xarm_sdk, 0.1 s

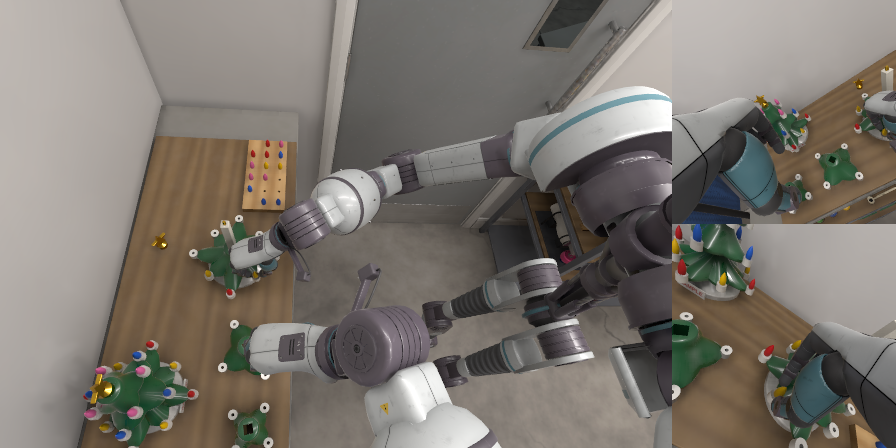R 684 -156 91, 1 0 -100, 100 -8 1, 8, tips 22 39 153, 24 78 155, 9 56 79. L 621 83 335, 0 0 -100, -100 9 0, 35, tips 22 -20 153, 22 -96 154, 8 -55 93. Base. Camera 614 178 995, -14 -44 -88, -99 12 10
right.set_servo_cartesian([684.3, -156.0, 91.1, 179.7, 0.1, 85.4])
right.set_gripper_position(58)
right.move_thumb(22.2, 38.5, 153.0)
right.move_index(23.8, 78.4, 155.3)
right.move_middle(8.9, 55.8, 79.1)
left.set_servo_cartesian([621.3, 82.9, 335.3, -179.9, 0.2, -94.9])
left.set_gripper_position(252)
left.move_thumb(21.5, -19.6, 153.0)
left.move_index(21.8, -96.0, 154.4)
left.move_middle(8.2, -54.6, 92.8)
base.move(0.0, 0.0, 0.0)

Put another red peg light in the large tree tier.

right.set_servo_cartesian([684.3, -156.0, 93.1, 179.7, 0.1, 85.4])
right.set_gripper_position(51)
right.move_thumb(21.2, 38.5, 153.1)
right.move_index(22.8, 77.8, 155.1)
right.move_middle(8.9, 52.8, 86.1)
left.set_servo_cartesian([621.3, 82.9, 335.4, -179.8, 0.2, -94.9])
left.set_gripper_position(253)
left.move_thumb(20.8, -19.1, 153.0)
left.move_index(21.8, -96.1, 154.4)
left.move_middle(8.1, -54.6, 92.9)
